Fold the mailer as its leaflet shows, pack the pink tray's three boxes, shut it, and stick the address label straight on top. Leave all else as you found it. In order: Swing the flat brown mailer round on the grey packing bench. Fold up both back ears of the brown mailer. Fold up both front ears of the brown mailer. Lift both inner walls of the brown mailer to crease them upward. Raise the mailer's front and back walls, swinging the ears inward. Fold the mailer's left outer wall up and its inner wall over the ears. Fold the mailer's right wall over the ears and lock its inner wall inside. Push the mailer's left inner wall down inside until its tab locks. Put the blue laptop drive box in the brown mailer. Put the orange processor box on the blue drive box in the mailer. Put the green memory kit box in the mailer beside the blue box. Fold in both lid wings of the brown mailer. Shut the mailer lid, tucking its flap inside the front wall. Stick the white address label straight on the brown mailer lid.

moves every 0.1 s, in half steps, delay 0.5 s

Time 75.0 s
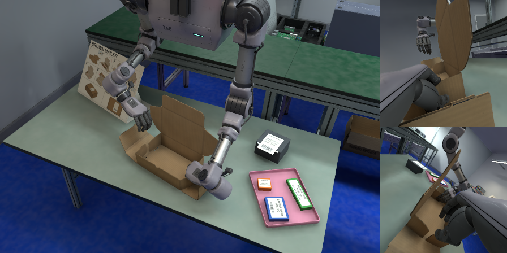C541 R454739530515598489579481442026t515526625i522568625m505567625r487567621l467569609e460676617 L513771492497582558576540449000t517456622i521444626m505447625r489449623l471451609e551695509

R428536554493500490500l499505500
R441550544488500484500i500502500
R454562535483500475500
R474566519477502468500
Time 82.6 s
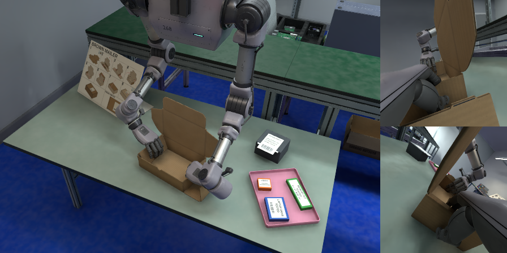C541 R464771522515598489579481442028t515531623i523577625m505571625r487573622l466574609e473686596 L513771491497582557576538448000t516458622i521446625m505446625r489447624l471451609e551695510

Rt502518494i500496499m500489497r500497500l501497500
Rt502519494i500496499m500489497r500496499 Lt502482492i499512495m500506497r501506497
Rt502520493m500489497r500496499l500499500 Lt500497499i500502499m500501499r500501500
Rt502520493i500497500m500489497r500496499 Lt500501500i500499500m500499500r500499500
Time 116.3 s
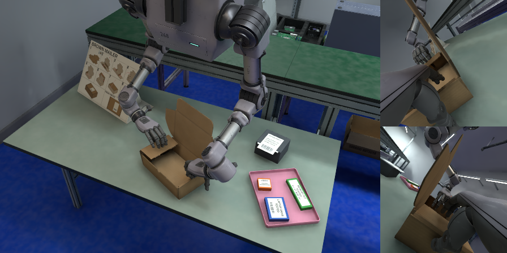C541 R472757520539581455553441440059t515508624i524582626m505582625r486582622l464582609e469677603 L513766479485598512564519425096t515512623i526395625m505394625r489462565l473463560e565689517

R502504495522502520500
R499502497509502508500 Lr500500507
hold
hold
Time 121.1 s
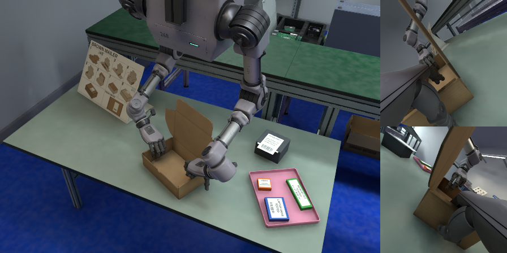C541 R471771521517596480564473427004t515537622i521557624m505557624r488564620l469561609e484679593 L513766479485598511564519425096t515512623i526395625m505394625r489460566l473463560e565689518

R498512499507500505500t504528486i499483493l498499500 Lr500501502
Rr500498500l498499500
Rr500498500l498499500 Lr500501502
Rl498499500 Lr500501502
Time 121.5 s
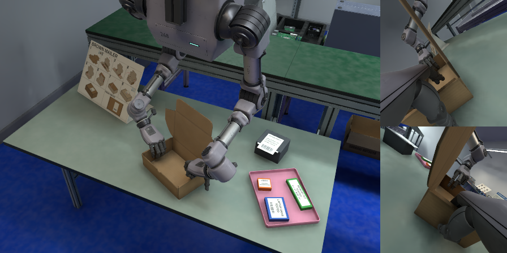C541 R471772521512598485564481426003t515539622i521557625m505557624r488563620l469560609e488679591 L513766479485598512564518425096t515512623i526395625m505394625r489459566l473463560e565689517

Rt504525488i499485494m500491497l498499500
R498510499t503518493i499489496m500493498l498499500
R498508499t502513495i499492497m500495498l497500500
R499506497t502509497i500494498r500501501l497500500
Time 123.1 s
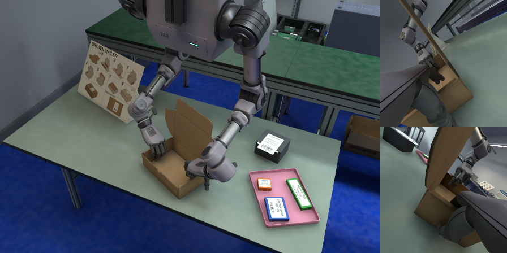C541 R471772521510599488565484425006t515536623i521558625m505557625r488561621l469561609e490678589 L513766479485598511564518425096t515512623i526395625m505394625r489460566l473463560e565689518

Rt500492500i501509500m500508500r499507500l499506500
Rt500486501i501514500m500512500r499510500l498509500
Rt500486501i502517499m500515500r499511500l498511500
Rt500489501i501512499m500515499r499509500l498509500
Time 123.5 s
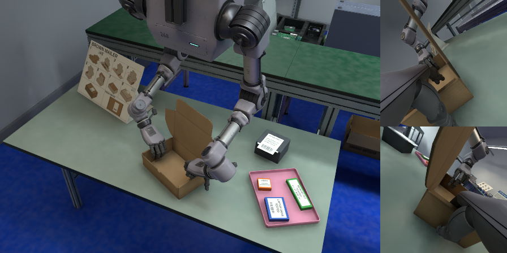C541 R471772521512598486564482426010t515534623i522559625m505560625r488562621l469563609e489679590 L513766479485598511564518425096t515512623i526395625m505394625r489460566l473463560e565689518

Rt500495500i500504500m500512499r500504500
Ri500499501m500505500r500501500
R501500503m500497501
Ri500498500m500494501
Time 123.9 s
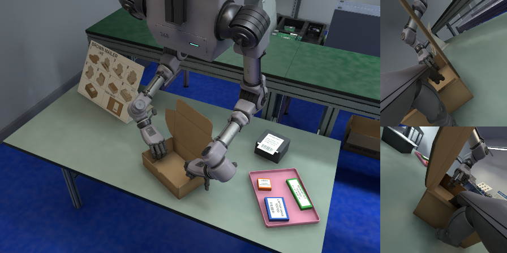C541 R471772520512598486564481426035t515523624i523573625m505572625r487572621l467572609e489679590 L513766479485598511564518425096t515512623i526395625m505394625r489460566l473463560e565689518

Ri500498500
R499502502
Ri500498500
Ri500498500m500499500
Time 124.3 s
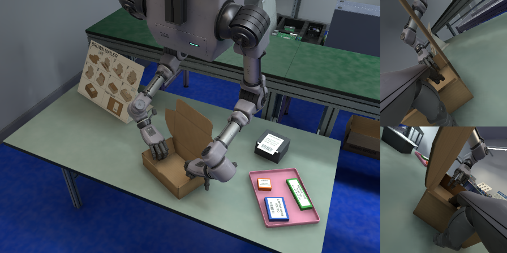C541 R471772521512598486564481426047t515518624i523578625m505582624r487577621l466577609e489679590 L513766479485598511564518425096t515512623i526395625m505394625r489460566l473463560e565689518

Ri500498500m500498500
R500500500502500496500t500502500i500499500m500497500r500497500l501496500
R502496501507500490500t500504500i500501500m500495500r500495500l501494500
R504494502512500483500i500501500m500501500
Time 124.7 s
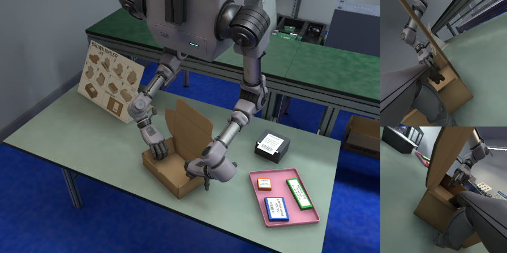C541 R471772521512598486564481426044t515518624i523577625m505577625r487577621l466577609e489679590 L513766479485598511564518425096t515512623i526395625m505394625r489460566l473463560e565689518

R503492503513500480500t500503500r500500501l501495500
R503492503516500479500t500503500m500502500r500501500l501495500
R501494503516500479500t500503500l500499500
R504494502513500481500
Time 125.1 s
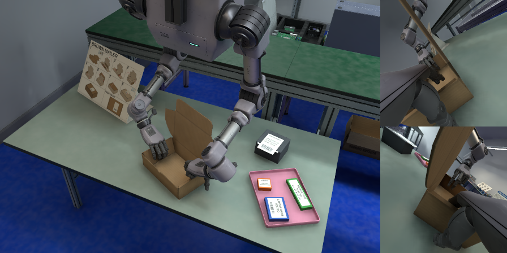C541 R472772521514598487564481426043t515518624i523576625m505576625r487576622l466575609e488679590 L513766479485598511564518425096t515512623i526395625m505394625r489460566l473463560e565689518

R501496503508500486500t500503500l500501500
R501498503507500490500
Rt500503500
R499500502
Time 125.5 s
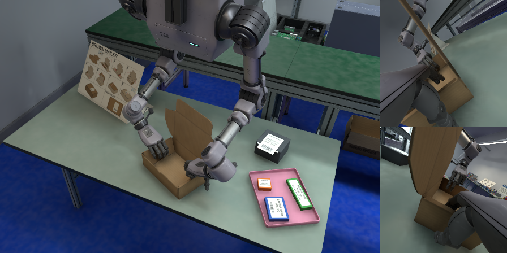C541 R473770521531595498561479423039t515523624i523577625m505577625r487574622l467570609e483682588 L513766479485598511564518425096t515512623i526395625m505394625r489460566l473463560e565689518

R498500504t500502500
R497500503t500502500
R497502503l500499500
Rt499502500
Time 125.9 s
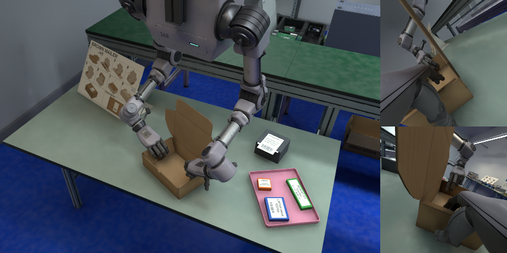C541 R474769522538593503559478422036t515526624i523577625m505577625r487575622l467572609e481684587 L513766479485598511564518425096t515512623i526395625m505394625r489460566l473463560e565689518

R499500502l500499500 Lr500499502
R499500502t500502500
hold
Rt500502500l500499500 Lr500500502
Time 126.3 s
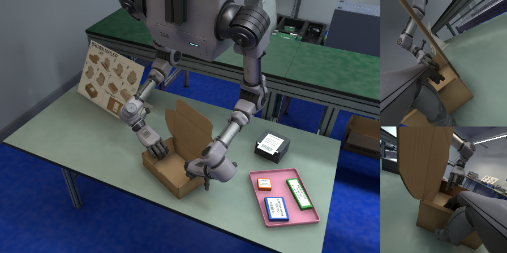C541 R473769522538593503559478422034t516528624i523577625m505577625r487575622l467573609e480684588 L513766479485598511564518425096t515512623i526395625m505394625r489460566l473463560e565689518

hold
Rt500502501
hold
Rt500502500
Rt500504500
Rt500504500
Lr500501502
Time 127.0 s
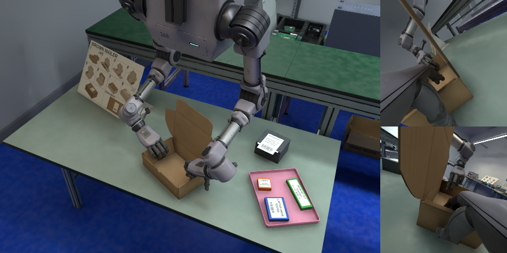C541 R473769523538593503559478422030t515531624i523577625m505577625r487575622l466573609e480683588 L513766479485598511564518425096t515512623i526395625m505394625r489460566l473463560e565689518

Rt500502499i500498500m500499500
R500504500t501514495i499492499m500496499r500498500
R500508500t503526488i499485497m500492498r500496499
R501508498t504532483i499482495m500491497r500495499l500498500
R502506496500502500500i499487496r500495499l500497500
Rt504529485i499491498m500495499
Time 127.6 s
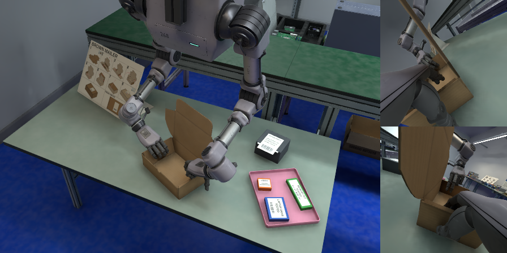C541 R473769523538593503559478422027t515535625i523577625m505577625r487575622l466574609e480683588 L513766479485598511564518425096t515512623i526395625m505394625r489460566l473463560e565689518

R502502496i500495499r500497500l500496500
R501502498r500497500l500496500 Lr500499502
Rl500496500
Rt503526486r500497500l500496500
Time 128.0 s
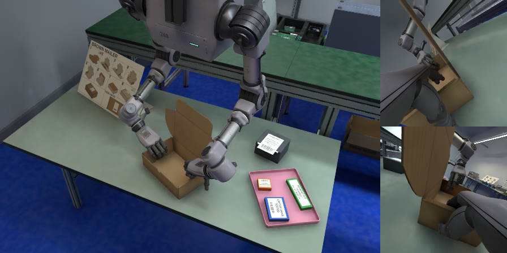C541 R473770523537593503560479423010t516541622i522564623m505568623r487570621l466574609e480684587 L513766479485598511564518425096t515512623i526395625m505394625r489461566l473463560e565689518

Rr500499500l500496500
Rr500501500l500496500
Rr500503501l500496500
Rl500496500
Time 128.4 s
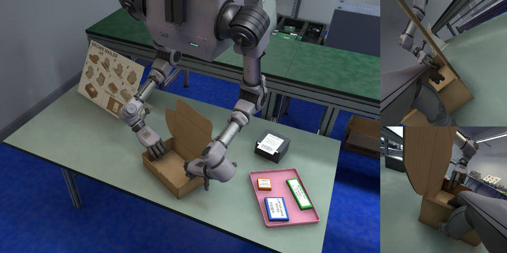C541 R472770523535593504561480424005t516543622i522563623m505565622r487567621l466573609e480684587 L513766479485598511564518425096t515512623i526395625m505394625r489460566l473463560e564689517

R500504496503508488500r500499500l500496501
R500506496511508481500r500499500l500496501
R498510495514508478500l500497501
R495514496515508476500t505529485i499490497m500497500r500496499l500498500
R493516495517508477500
R493520495518510475500m500498500
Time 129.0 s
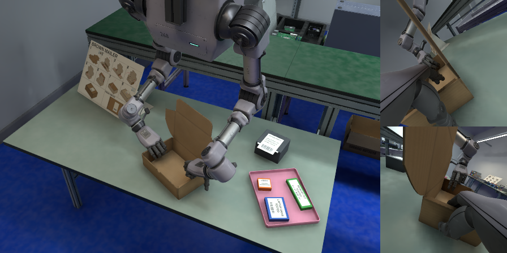C541 R472770523536593505561481424005t516543622i522563623m505565622r487568621l467572608e480684587 L513766479485598511564518425096t515512623i526395625m505394625r489460566l473463560e564689517

R493522497518510475500
R492524499519512476500
R494524499517512477500
hold
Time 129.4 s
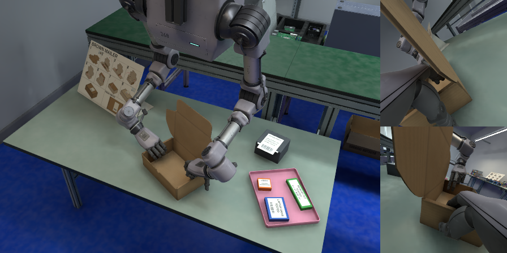C541 R473770523543589512561481423005t515543622i522562623m505563623r488564620l467572609e477686584 L513766479485598511564518425096t515512623i526395625m505394625r489460566l473463560e564689517

Rl500498500
hold
Rt503525487i499491497 Lr500501502
R496518500510516482500t501511496i500496499l500499500
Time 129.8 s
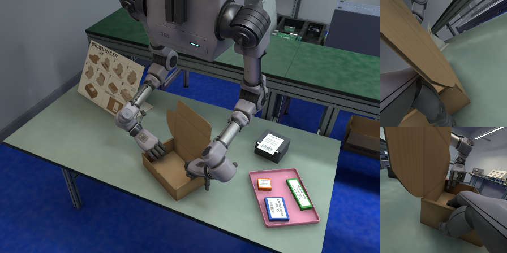C541 R473770523545588515561482423004t515544622i522563624m505563623r488563620l467572609e476687582 L513766479485598511564518425096t515512623i526395625m505394625r489460566l473463560e564689517

R501512498502520490500t500499500i500501500m500501500l500501500
R503506499496520494500r500501500
R504500500492520499500t499500499r500502500l500501500 L499502502
R504498500492516499500i500502500m500502500l500501500
R504500500495510498500t499501499i500503500m500503500r500503500l500502500
R502500501t499496500i501507501m500507501r499506501l499504500
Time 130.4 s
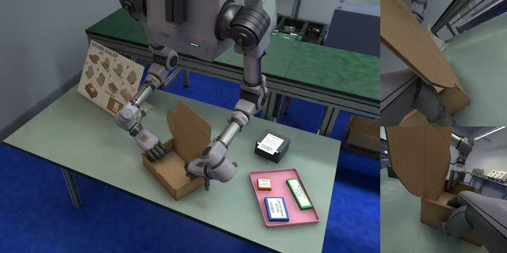C541 R473770522544589512560481422005t516543623i522563624m505563623r488563620l467572609e477686584 L513766479485598511564518425096t515512623i526395625m505394625r489460566l473463560e564689518

R502500501499504497500t499485500i501511501m500511502r499510501l498509500 Lr500499501
R502496501497504501500t499477500i501514501m500514502r499513501l498510500
R501490503493502506500t500476500i501514500m500514501r499513501l497513499
R501476503491500511500t500485501i501512501m500512501r499511500l498510499 L501488503
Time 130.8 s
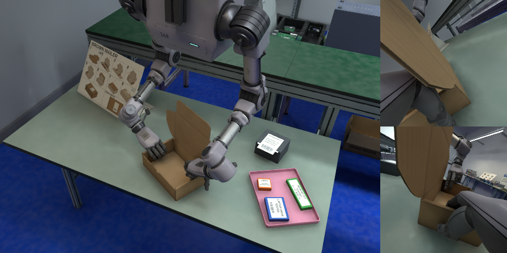C541 R474770522541591504555479419012t516538623i522565624m505565623r488564620l466574609e479684587 L513766479485598511564518425096t515512623i526395625m505394625r489461566l473463560e565689518

R500458500486500516500i501507500m500507500l499504500 L501470503
R500438500483502519500t500499500i500502500m500502500r500502500l500498501 L497446497
R497424501482502521500i500499500m500499500r500499500l501496501 L491426490r500500499
R493420501483500519500t500501500i500498500m500498500 L488422484
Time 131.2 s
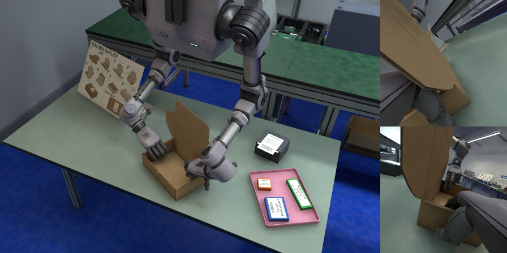C541 R474769522540591501553478418042t515521624i523578625m505578625r487576621l464584609e480683589 L513766479485598512564518425096t515512623i526395625m505394625r489460566l473463560e565689518

R493422501482500516500i500497500m500497500 L485424478
R495448502489500510500i500497500m500497500l501498500 L489448484
R500480500l501497500 L495480496
Rl501496500
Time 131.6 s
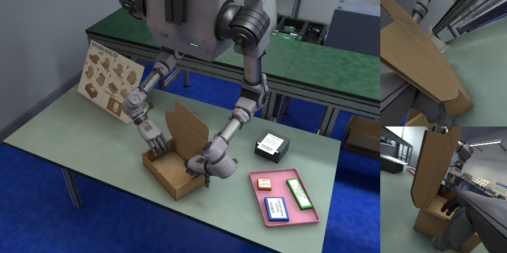C541 R473758522528595491556476421060t515511624i524586625m505586625r486584621l463590609e489675596 L512757479485598512564518425096t515512623i526395625m505394625r489460567l473463560e566688520

R500502500l501497500
hold
Rt500498500i500502500m500501500r500499500
Rt500492501i501509501m500506501r501488497l501495500
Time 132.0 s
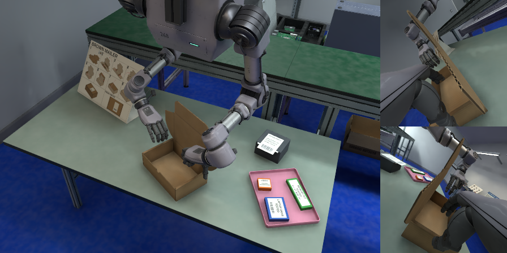C541 R472744522518597482558474423057t515512624i524583625m505583625r486583621l464587609e494669600 L510744475485598512564518425096t515512623i526395625m505394625r489460566l473463560e566688519

Rt500484500i501516501m500514501r502469484l504478496
Rt500480499i502516500m500520500r503459459l509456476
Rt500484498i501514498m500518499r502470452l508460458
Rl504478459
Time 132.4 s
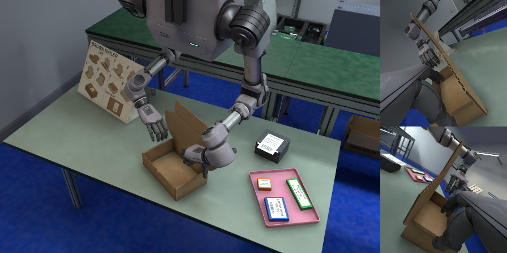C541 R472744522519596482558474423056t515511624i524583625m505583625r486583621l464583609e494669600 L510744476485598512564519425096t515512623i526395625m505394625r489460566l473463560e566688519

Rr500498485l500497475
Rr500500494l500500491
Rr500501496l500500495 L498500499t500499501i500501501m500501500
R496494489496504500500r500501497 L486490498499504508500t500496501i500505501m500504500
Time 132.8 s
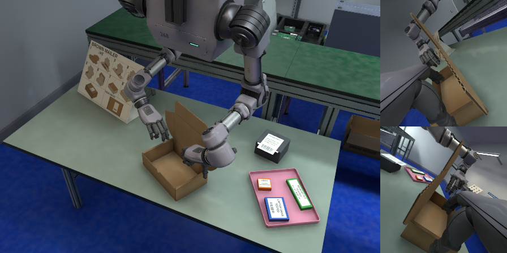C541 R472744522519596482558474423084t515497625i525598626m505595626r488552605l469559604e494669600 L510744476485598512564519425096t515512623i526395625m505394625r489460566l473463560e566688519

R490486474489508500500l500501498 L470478498498508519500m500505500
R481474454485512500500 L454462501499512532500t500496501i500505500m500505500
R474464440480518500500 L439446504498516545500t500495501m500505500
R471458437476520500500 L438438508496518549500t500492501i500502500m500502500
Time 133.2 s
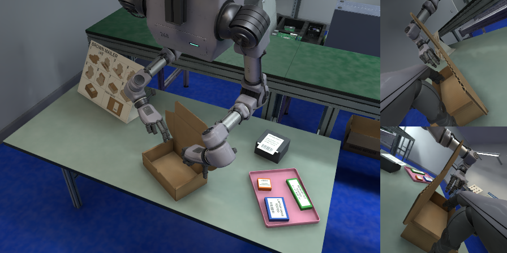C541 R472745522519596482558474423096t515488623i526605624m505606625r489539568l473537563e494669600 L510744475485598512564519425096t515512623i526395625m505394625r489460566l473463560e566688519

R470456439475518498500 L442434514498516549500t500499500
R475460452479516497500 L443432521497514551500t500498500i500502500m500502500
R482470466486512498500 L446428522497512551500t500502500i500499500m500501500
R491484481492506499500 L449424526499508552500i500499500
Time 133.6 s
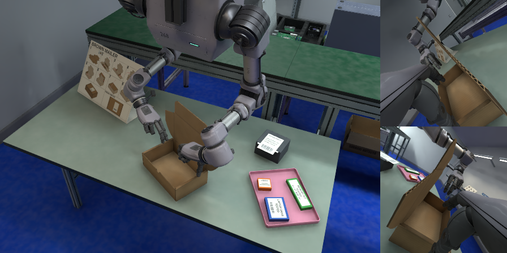C541 R469740514517594472553467422096t515488623i526605624m505606625r489540566l473538560e494670599 L501737476469594512554528421092t515508624i525402626m505399625r489460566l473463560e564689518

R497494492 L451424527502502551500t500501500i500499500
L462436522502500540500
L473452517502498531500
L485472509503498519500
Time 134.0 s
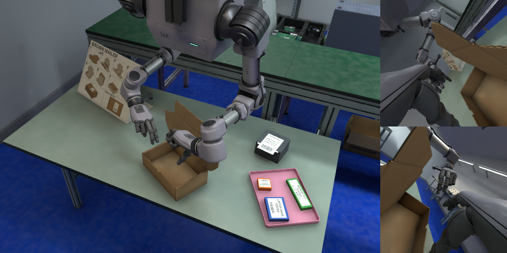C541 R463731501513588455542454422096t515488623i526605624m505606625r489540566l473538560e492672598 L487721479437576515530542414086t515504625i525404626m505402625r489460566l473463560e562689518

L497490503501500507500
hold
L500502500500500500500
L500502500
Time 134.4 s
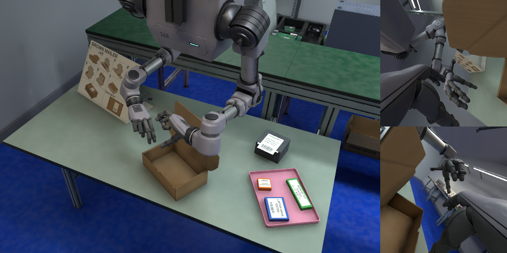C541 R462729500513587453540452422096t515488623i526605624m505606625r489540566l473538560e492672598 L477705484416552517513549414087t515504625i525403626m505402625r489460566l473463560e560688522

R500494500e502492501 L500494500e500494500
R500480500e502478501 L500480500e500480500
R500464500e502464501 L500466500e500466500
R500452500e504456500 L500454500e500458500
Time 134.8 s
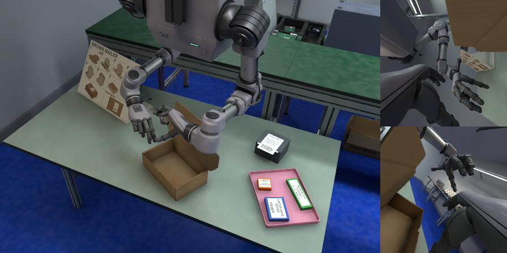C541 R462730500513587453540452422096t515488623i526605624m505606625r489540566l473538560e492672598 L476702485413546516511550414087t515504625i525403626m505402625r489460566l473463560e560688522

R500450500e504456500 L500448500e500458500
R500454500e504456502 L500452500e499458502
R500458500e502458501 L500458500e500458500
R500458500e502458501 L500460500e500458500
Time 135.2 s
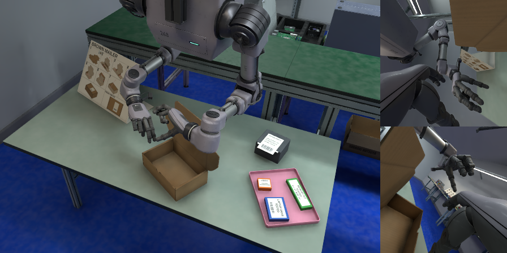C541 R462727500513587453540452422096t515488623i526605624m505606625r489540566l473538560e492670598 L476700485413547516511550414087t515504625i525403626m505402625r489460566l473463560e560686522

R500460500e500458500 L500460500e500458500
R500464500e497458501 L500464500e500458500
R500474500e496462500 L500474500e500460500
hold
